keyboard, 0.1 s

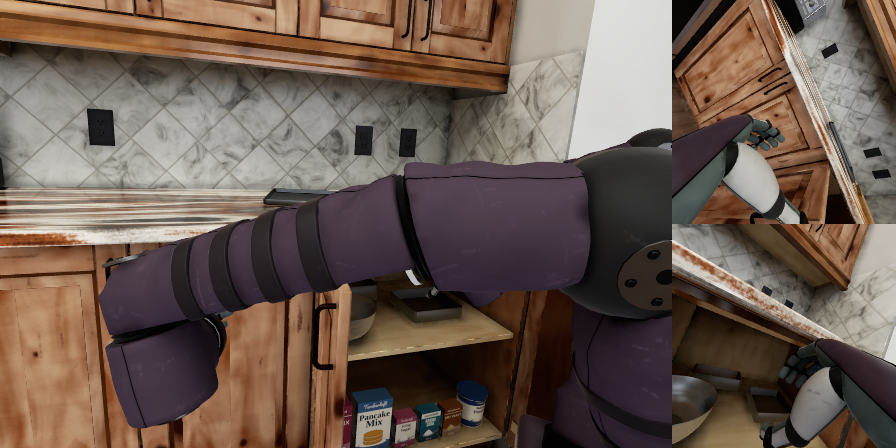R 262 344 956, -18 71 68, 20 -65 74, 65, tips 15 2 140, 21 82 140, 4 82 140, -12 83 136, -27 85 121. L -111 224 548, 52 -1 85, 79 -37 -49, 114, tips 15 24 137, 21 -109 141, 4 -109 141, -13 -110 136, -28 -111 118. Camera 610, 1 21 98, 100 -5 0

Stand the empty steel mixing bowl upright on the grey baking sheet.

R> a12 f9 w5 i1 q3 l2
